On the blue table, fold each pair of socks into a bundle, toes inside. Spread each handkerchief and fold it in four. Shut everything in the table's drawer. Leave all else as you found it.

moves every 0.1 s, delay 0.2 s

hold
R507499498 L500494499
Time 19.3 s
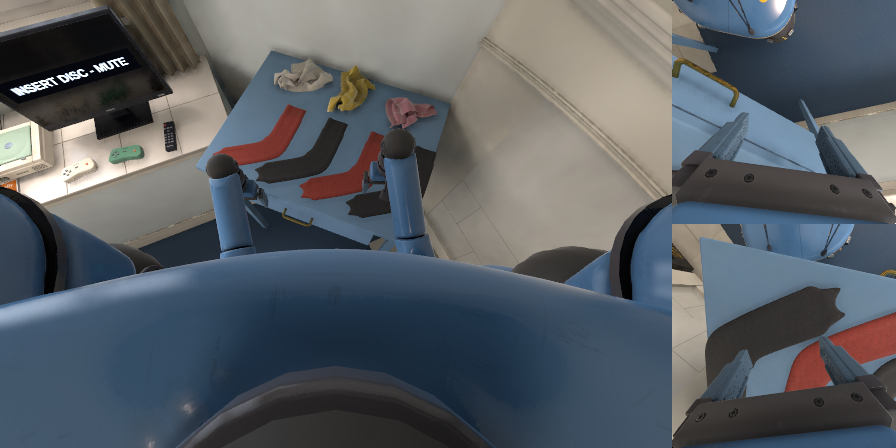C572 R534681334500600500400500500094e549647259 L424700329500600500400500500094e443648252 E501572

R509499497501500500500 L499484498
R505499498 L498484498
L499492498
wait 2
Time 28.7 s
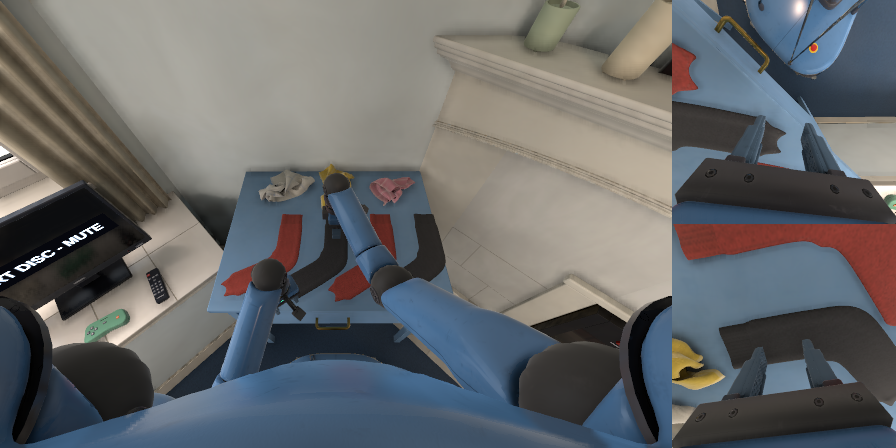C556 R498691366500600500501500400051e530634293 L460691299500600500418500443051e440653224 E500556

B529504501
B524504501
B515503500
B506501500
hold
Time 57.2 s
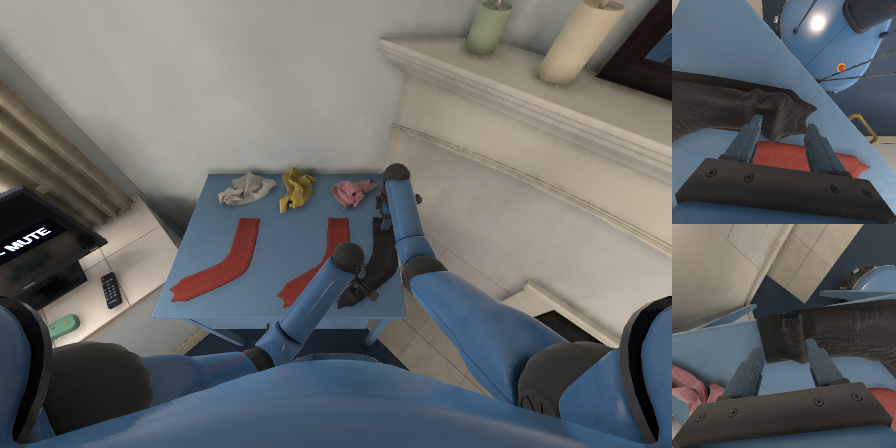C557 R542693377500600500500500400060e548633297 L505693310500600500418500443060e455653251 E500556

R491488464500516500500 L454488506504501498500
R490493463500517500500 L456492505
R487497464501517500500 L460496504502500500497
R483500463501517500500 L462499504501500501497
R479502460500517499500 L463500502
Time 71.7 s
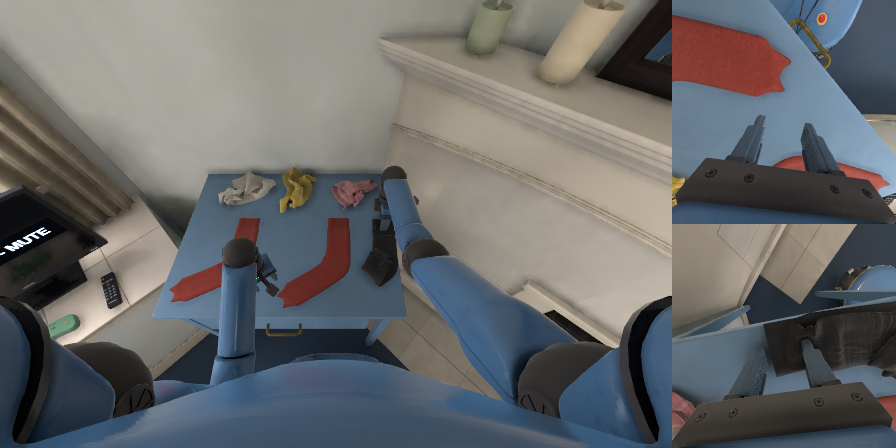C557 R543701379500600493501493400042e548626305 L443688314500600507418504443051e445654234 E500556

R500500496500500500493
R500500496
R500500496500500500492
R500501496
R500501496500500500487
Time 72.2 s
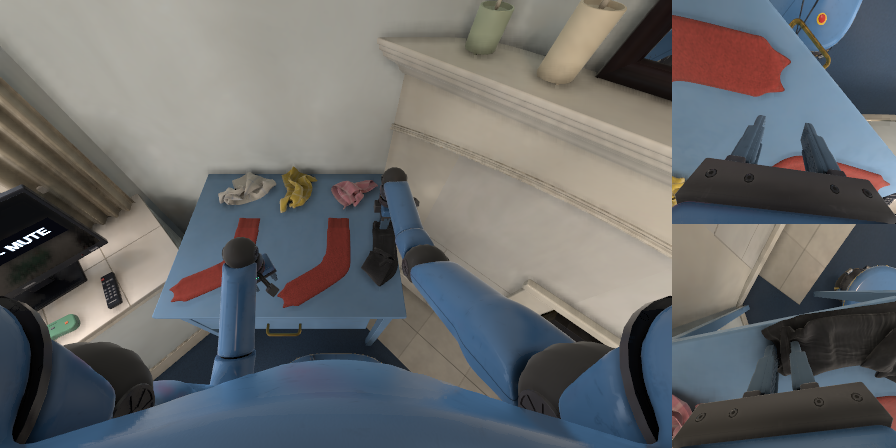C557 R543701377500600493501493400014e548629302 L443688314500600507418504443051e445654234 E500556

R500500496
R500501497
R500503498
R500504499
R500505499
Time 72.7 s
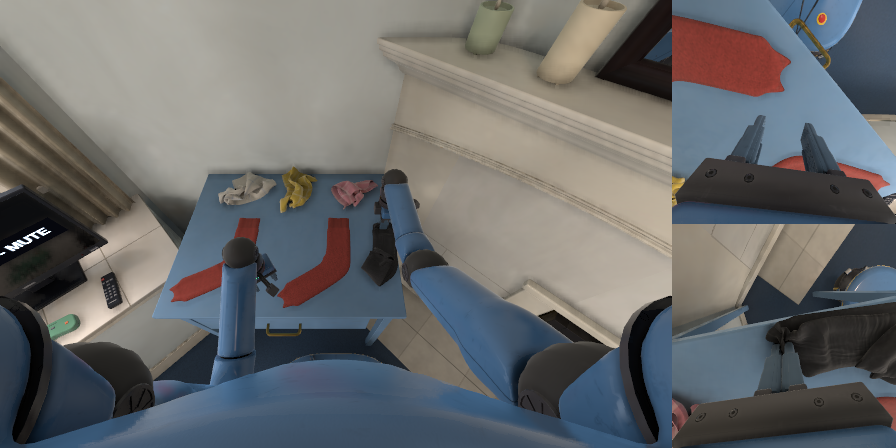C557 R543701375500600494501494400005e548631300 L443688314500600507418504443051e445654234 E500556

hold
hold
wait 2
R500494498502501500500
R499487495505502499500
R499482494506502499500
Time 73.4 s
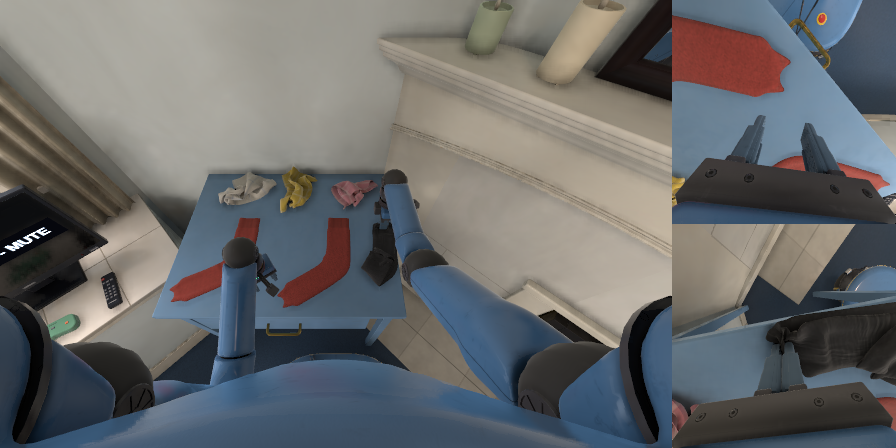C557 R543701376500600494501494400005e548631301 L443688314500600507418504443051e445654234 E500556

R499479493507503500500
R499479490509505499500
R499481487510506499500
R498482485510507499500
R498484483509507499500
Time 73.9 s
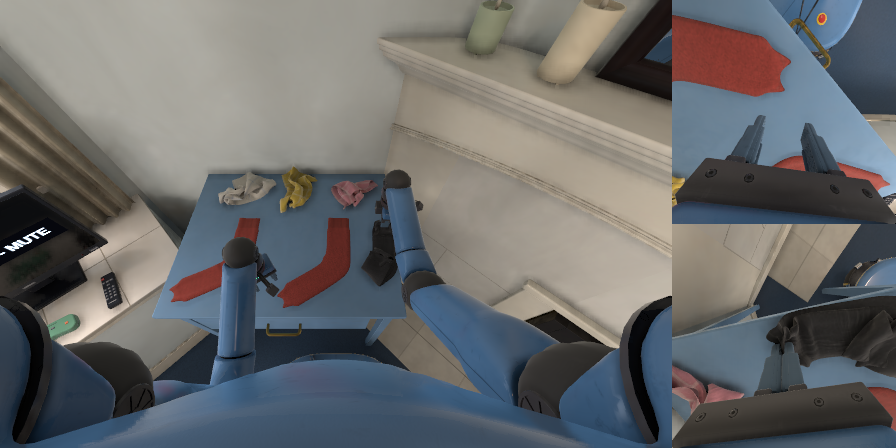C557 R542691372501600506496506400005e548640289 L443687314500600507418504443051e445654234 E500556

R498487484508506499500
R499489487506504499500
R499494493504502499500
hold
R500500500
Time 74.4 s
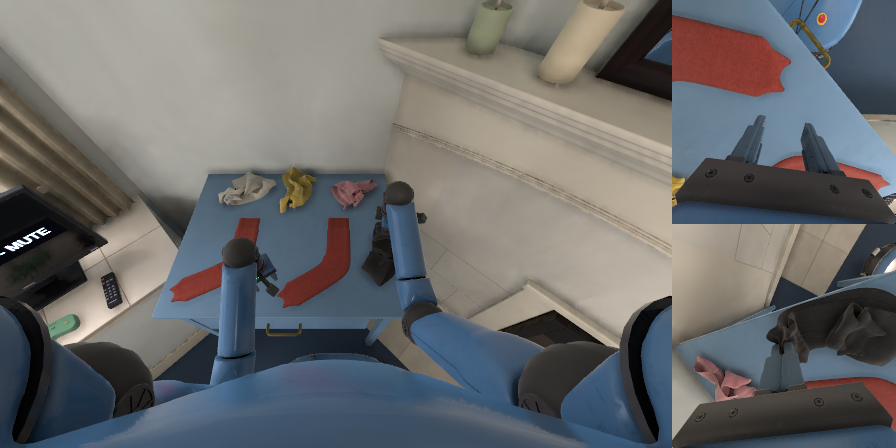C557 R541683364504597522485522404005e548647274 L443688314500600507418504443051e445654234 E500556

hold
hold
R499498494502503499500
R498495487505506499500
R496493482507507498500
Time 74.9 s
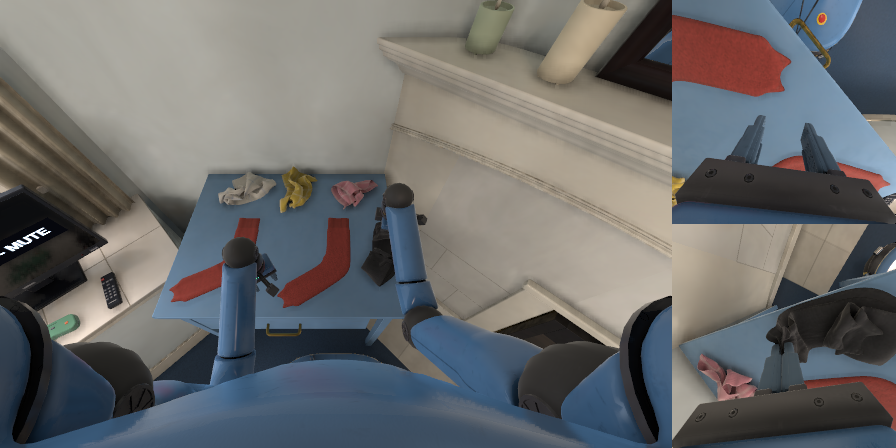C557 R541683363505597523485524404005e548648273 L443688314500600507418504443051e445654234 E500556

R496493480507508498500
R496493479508508497500
R496494479508509497500
R495496480508509497500
R494498482507508497500
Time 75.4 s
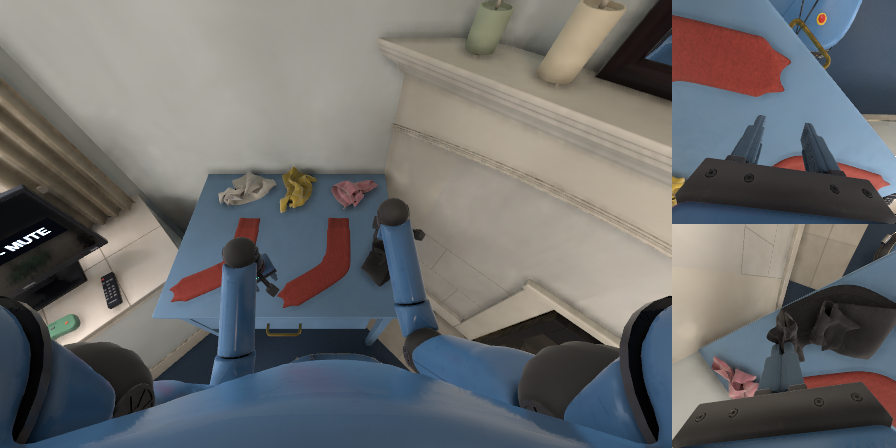C557 R539679354512593534473536411005e548652260 L443688314500600507418504443051e445654234 E500556

R493501483506507496500
R492505483506507495500
R491508484506507495500
R491509484506508495500
R492510484506508494500
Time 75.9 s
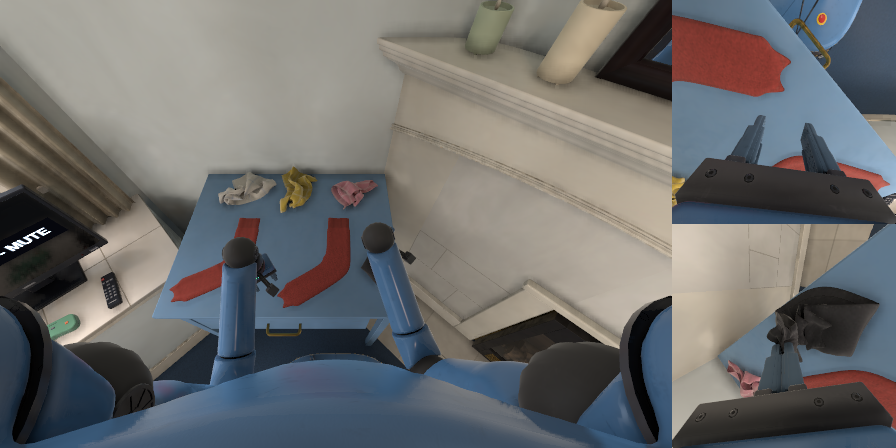C557 R536679344525587543464550421004e549654248 L443688314500600507418504443051e445654234 E500556

R492511485506507494500
R492512486506506496500
R492514486506505498500
R492516487507504498500
R492517487507503498500
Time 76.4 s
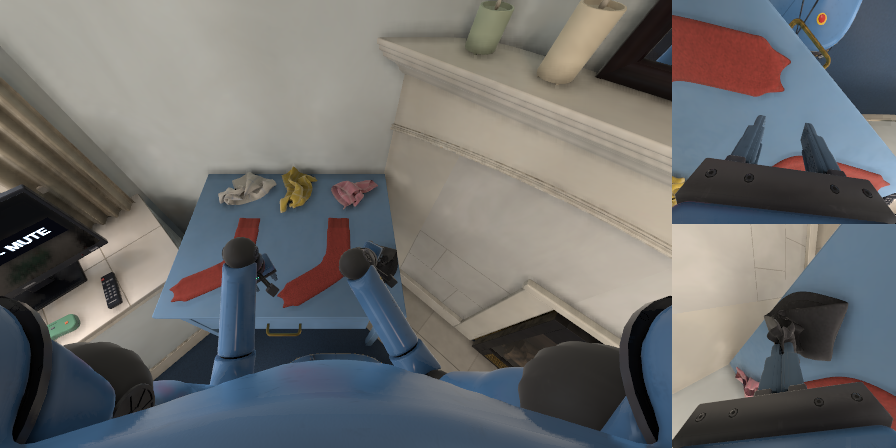C557 R531685335539578549459562433004e552654241 L443688314500600507418504443051e445654234 E500556

R493515489506502498500
R495512492505502499500
R497507496
R499502498501500500500
hold
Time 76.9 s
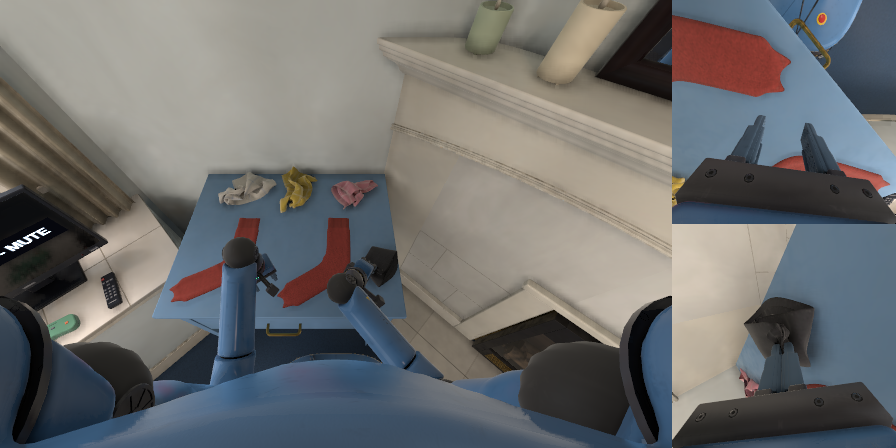C557 R528693329545570555458571444004e555654237 L443688314500600507418504443051e445654234 E500556

hold
hold
hold
hold
hold
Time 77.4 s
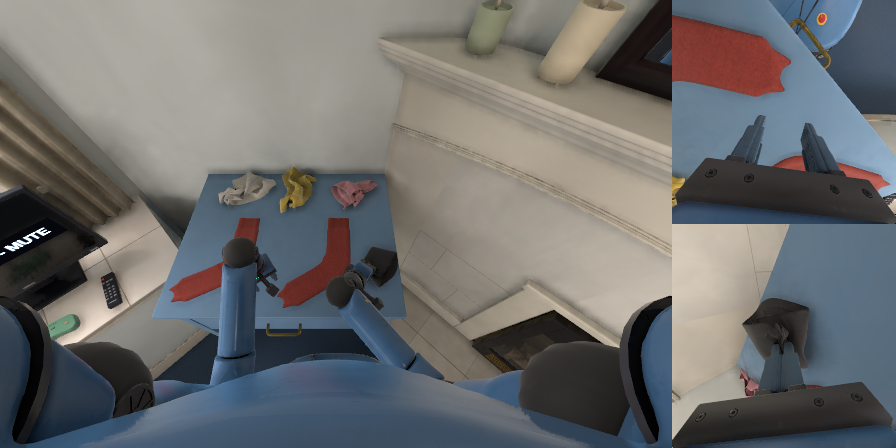C557 R527694328545570556458572444004e555654237 L443688314500600507418504443051e445654234 E500556

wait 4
R500500500500501500510
R500501500500501500511
hold
R500501499500500499519
R499501499
R499501499500500500511
R499500499
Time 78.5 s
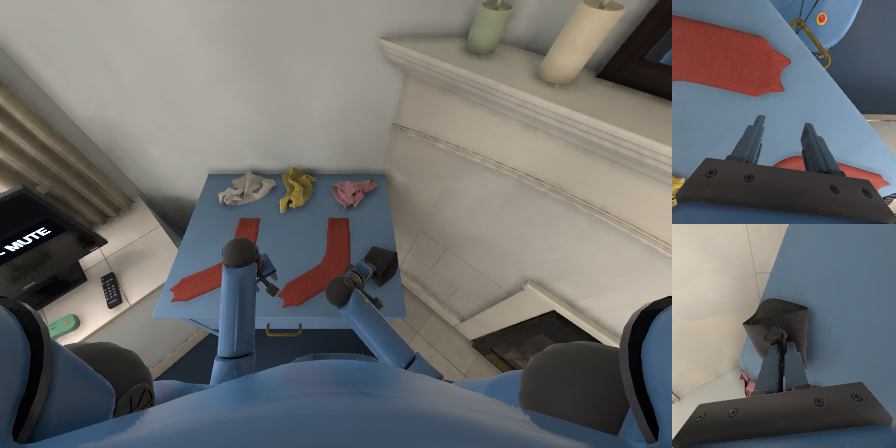C557 R527694328546570555458572444017e555654237 L443688314500600507418504443051e445654234 E500556

R498499497500500500503
R496496494
R493492491
R490487488
R487483486499500500505
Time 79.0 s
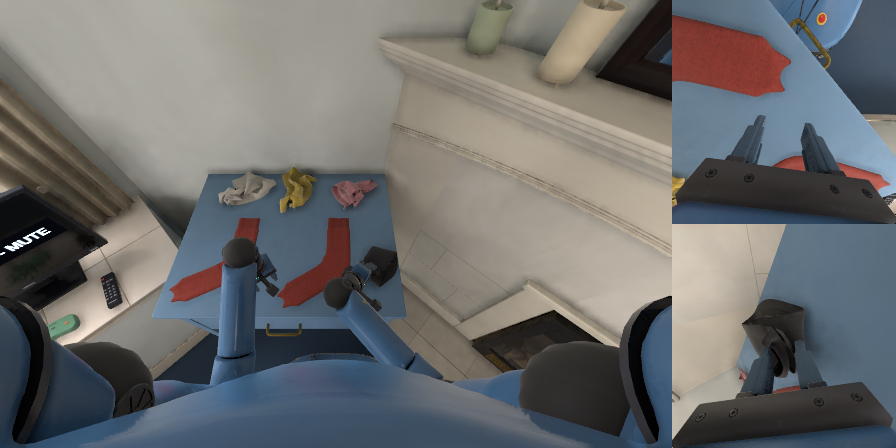C557 R526694327546569555458572444031e555654237 L443688314500600507418504443051e445654234 E500556

R487483491494497502500
R488485498489494504503
R489486504486494505500
R490487508486494504503
R490488510488494504500
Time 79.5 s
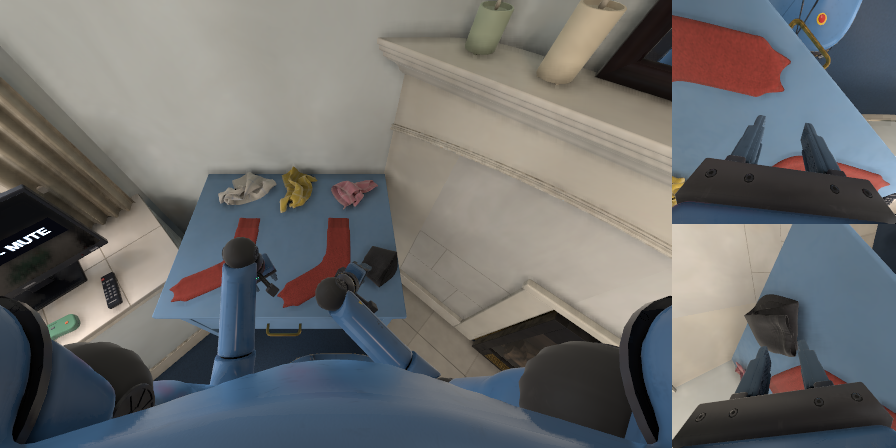C557 R520686322541575551459566437039e554654239 L443688314500600507418504443051e445654234 E500556

R492491508491495503500
R496495504495497502500
R499498501
hold
hold
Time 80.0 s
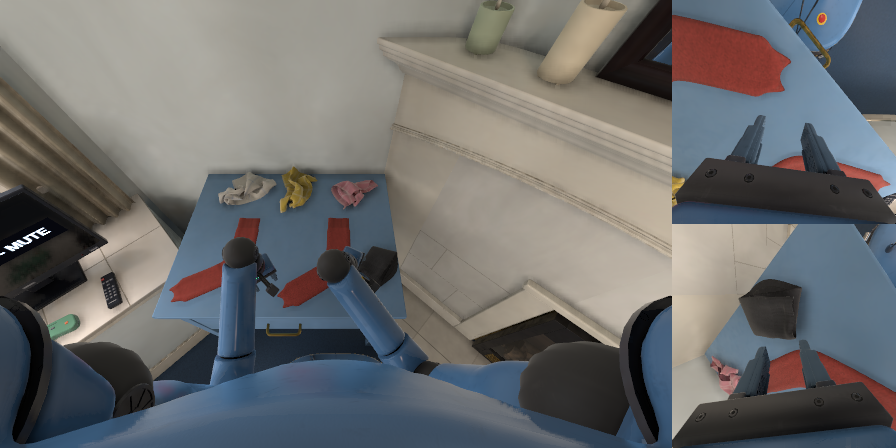C557 R516680325532586539462549422042e547654246 L443688314500600507418504443051e445654234 E500556

hold
R493502510497497501500 L500501496499501500500
R485505520493494503500 L500501492499502500497
R479506528490491504500 L499502489499502500500
R476507532489489505500 L498503487498502500500
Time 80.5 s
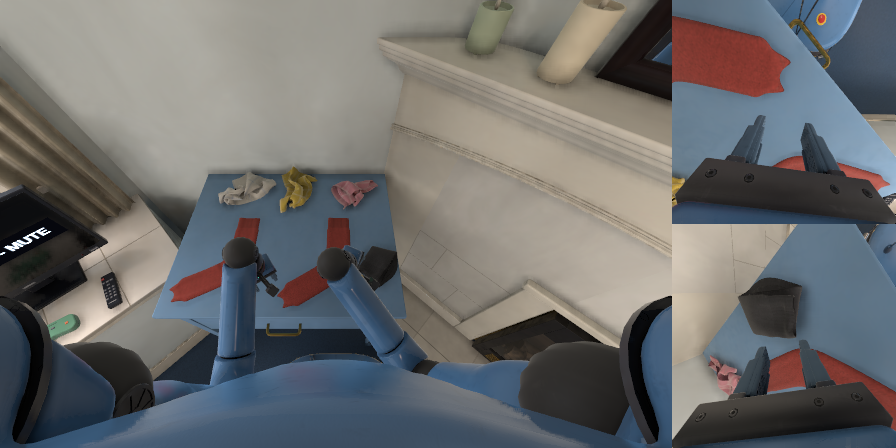C557 R514681327531587538463547420042e546654248 L443688313500600507417504444051e445654234 E500556

R473507535488488506500 L498503485498502500500
R472507537488487507500 L499503484498502500500
R472507538488487507500 L499503484498503500500
R472507537488487506500 L499503485498503500497
R473506535488488506500 L499503486498502500500
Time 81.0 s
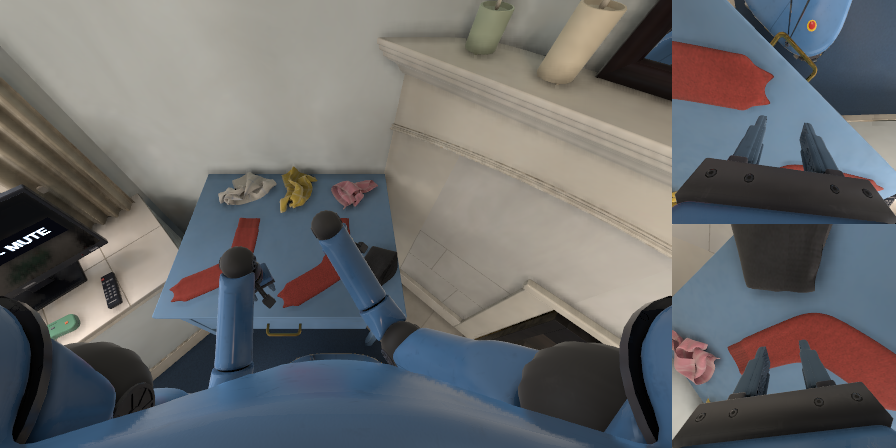C557 R501685345515596523478526406042e534648267 L442689306500600504415502447048e445653227 E500556

R476506532489489506500 L499503486498502500500
R480505526491491505500 L499502488
R485503520494493504500 L499501491499502500500
R492501510497496502500
R498500503 L500500498500500500497
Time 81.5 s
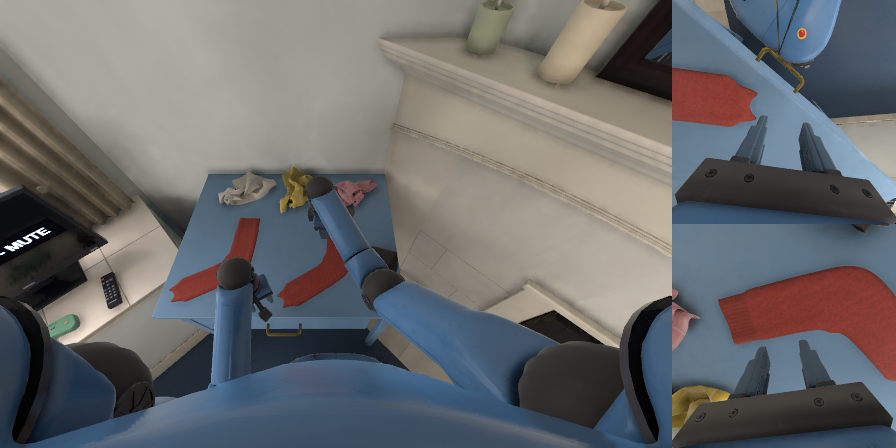C557 R487688363503600503497503400042e524632291 L442691298500600500413500451045e446652221 E500556

L501500499500500500497
hold
L500500500
hold
hold
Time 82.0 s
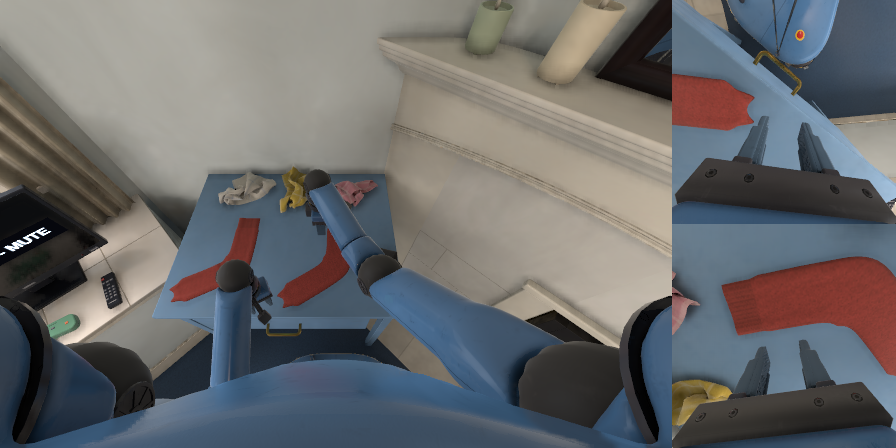C557 R485689366501600500501500400042e522628296 L442691297500600500412500452042e445652220 E500556

hold
B500503500
B502510500
B504521500
R497500500 B506532500
B507541500
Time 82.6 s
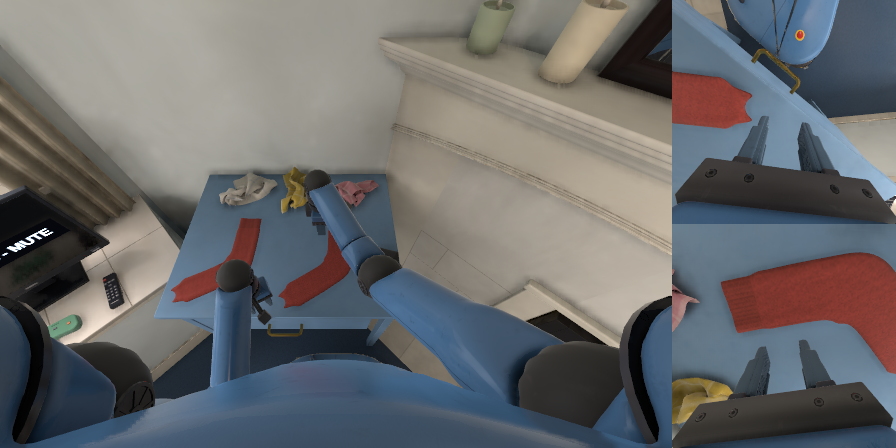C557 R484689366500600500501500400042e522629296 L441691297500600500412500452042e445652220 E500556

B509549501
B510555501
B511559500
B511561500
B511560500
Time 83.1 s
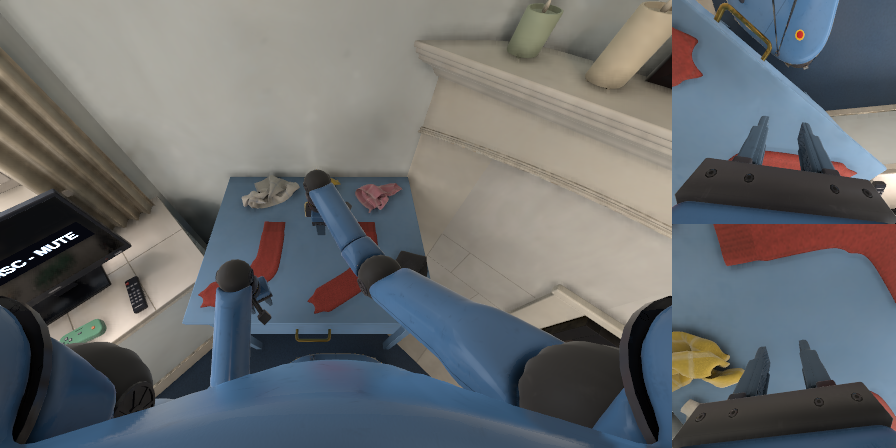C557 R485689366501600500501500400042e526629295 L442691297500600500412500452042e449652219 E500556

B511558501
B510555501
B509550500
B507541500
B506532500
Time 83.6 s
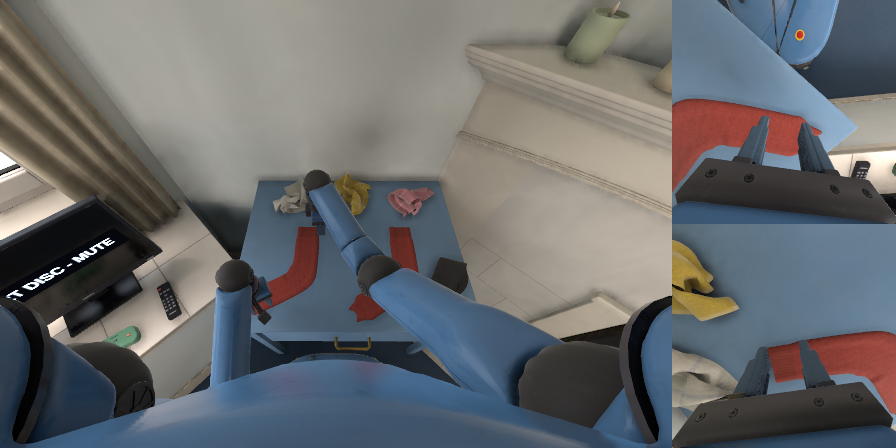C557 R485689366501600500501500400042e526629295 L442691297500600500412500452042e449652219 E500556

B504522500
R503499500500500501500 B502512500
hold
hold
hold
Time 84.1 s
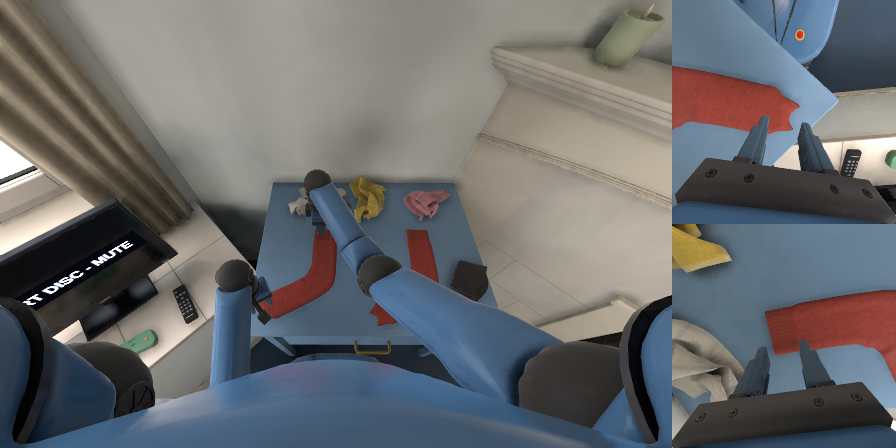C557 R485689366501600500501500400042e523628295 L442691297501600500412500452042e447652220 E500556

hold
hold
hold
hold
hold
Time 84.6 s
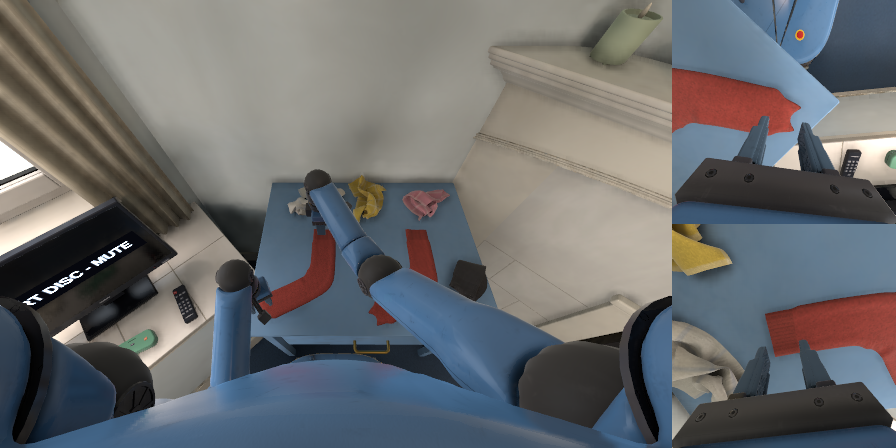C557 R485689366500600500501500400042e523628295 L442691297500600500412500452042e446652220 E500556

hold
R501506501499500500500 L502505500500500499500
R502514501498500500500 L502511501501500498500
R503519502498500500500 L503515502
R503520502498500501500 L503516502502500498500
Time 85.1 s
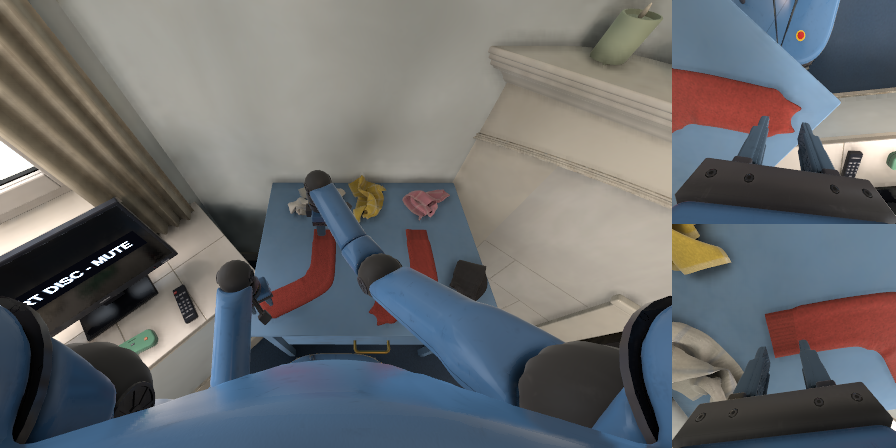C557 R485691366500600499501499400042e522628296 L442693297501600500412501452042e445652220 E500556

R503518502497500501500 L504514502
R502514502 L503511501501499498500
R501508501 L502506500
hold
L500500500
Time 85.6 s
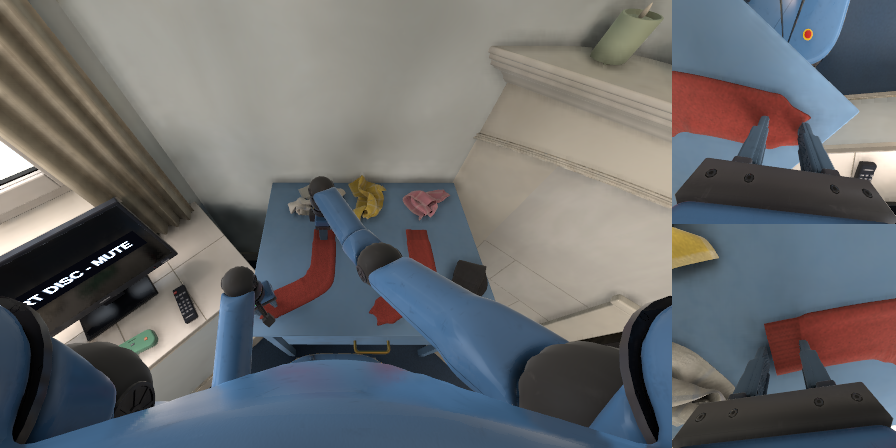C557 R486700367500600495501495400042e522624300 L444700298505600502413505451042e446652218 E500556

hold
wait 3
R499499500
hold
hold
hold
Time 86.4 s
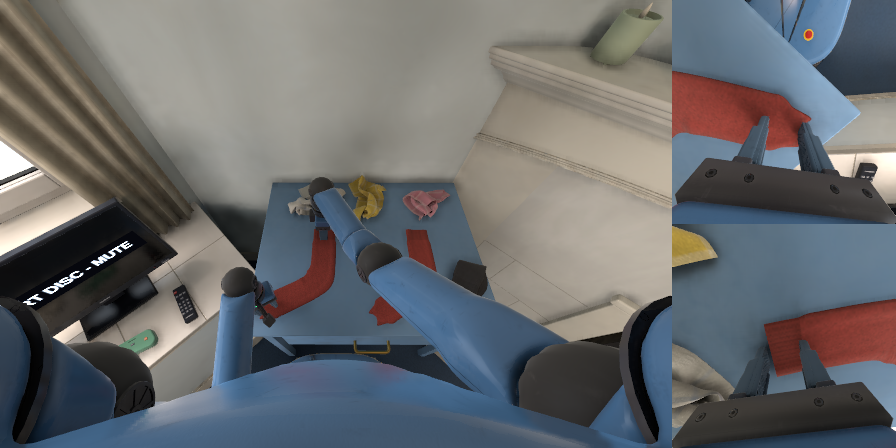C557 R486700367500600495501495400042e522624300 L444700298505600502413505451042e446652218 E500556

R500501500
R500502500 L500501500
R500502499499499500493 L501501500500500500494
R500501497 L502500501
R500500496500500500486 L503500502500500500490
R500500495 L504500502500500500490
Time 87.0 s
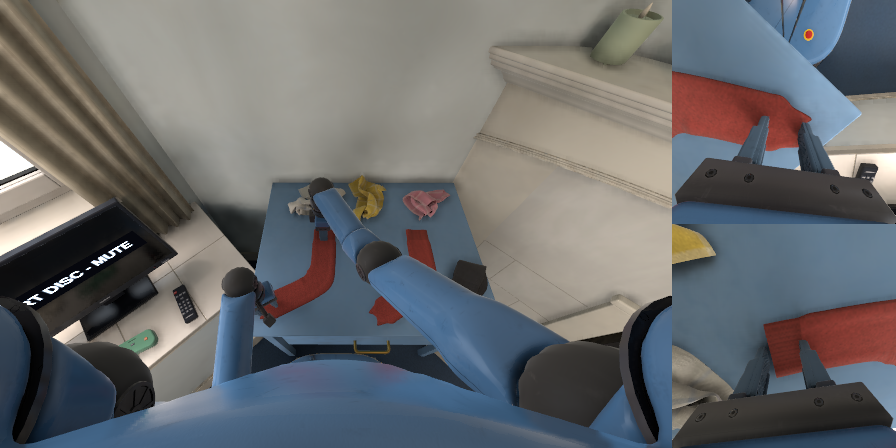C557 R486701367500600494501494400042e521623301 L444701298505600502413505451042e446652218 E500556

R500500496500500500490 L504501502500501500490
R500502496500500500490 L504501502
R500504495500500500490 L504501502500500500490
R500504495500500500490 L504501502
R500505495500500500490 L503501502500500500494
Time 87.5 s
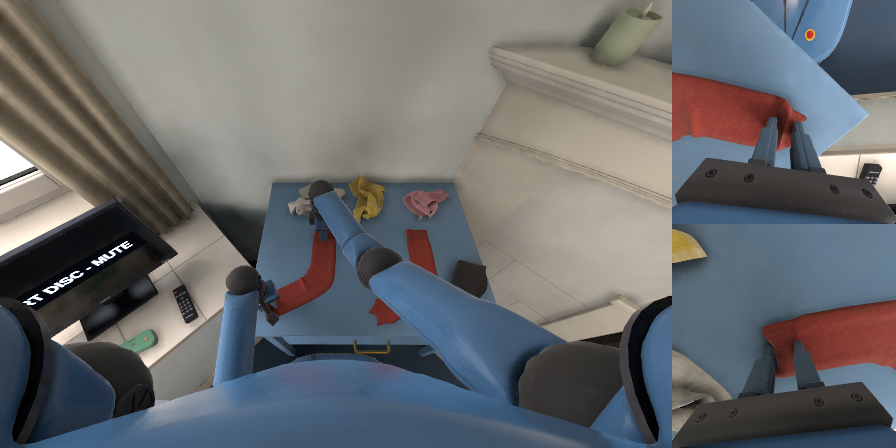C557 R486701365500600495501495400027e522625299 L446701299505600502412505452015e445652219 E500556

R500505495500500500491 L503501502500500500494
R501505497500500500494 L503502502
R501504498
hold
hold
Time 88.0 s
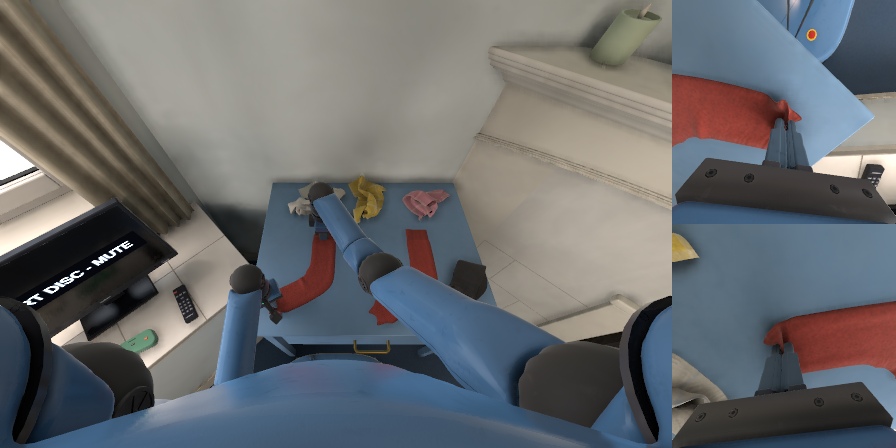C557 R486701363500600495501495400004e523628297 L448701301504600502413505452003e444652220 E500556

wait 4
R502494498500500499500 L501493501500500501500
R502484498501500499500 L501484502501499502500
R502476499503500500500 L501477503501499502495
R503474498503500500500 L502474502501499502500
R503476498502501500500 L503476503505499501500
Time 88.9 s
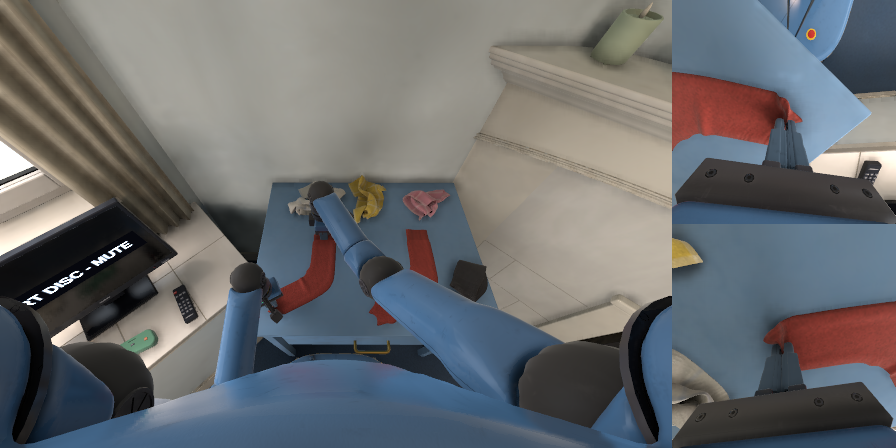C557 R487698362500600496501496400004e523630294 L448698301503600503413504451003e444652220 E500556

R502481499 L503481504509500499500
R502485499501500500500 L503485505513500497500
R503486499 L504486505517500497500
R504487499 L505486504518499497500
R504488500501500500500 L505486504517499496500
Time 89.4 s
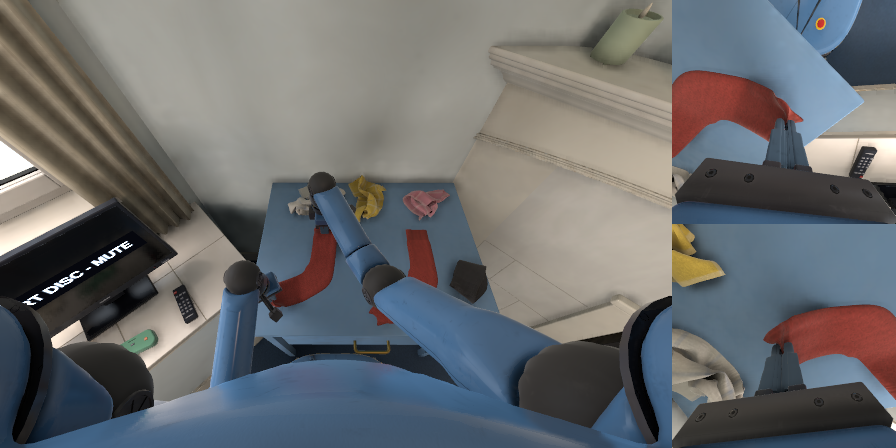C557 R488687362500600500500500400004e525633291 L449686303503599516413511451002e443651217 E500556

R504488500 L505487504516500496500
R504489500 L505488504515500497500
R504490500 L505488503514500497500
R504490500 L505488503513500497500
R504490500501500501500 L505488502512500498500
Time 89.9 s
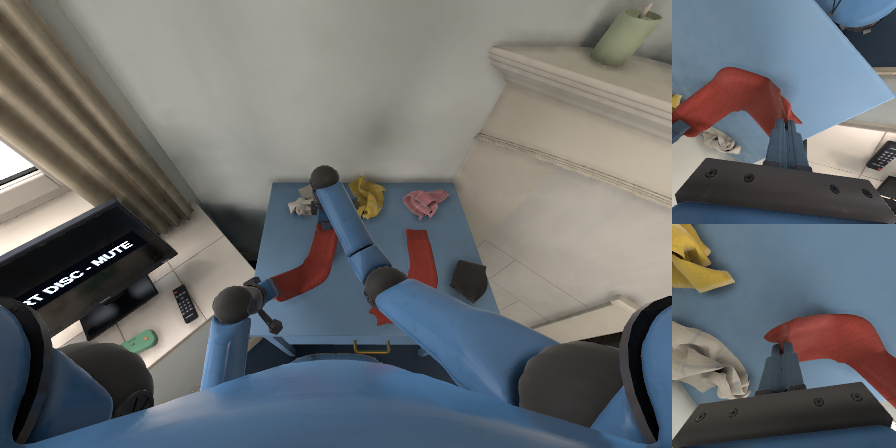C557 R490680362500600501501501400004e526634291 L452679305508589545415530457002e442646201 E500556

R504491501 L505489501512500498500
R505492500 L505490501511500498500
R505492501 L504491502510500498500
R504493501 L504491502509500498500
R503493501 L504492501508500498500
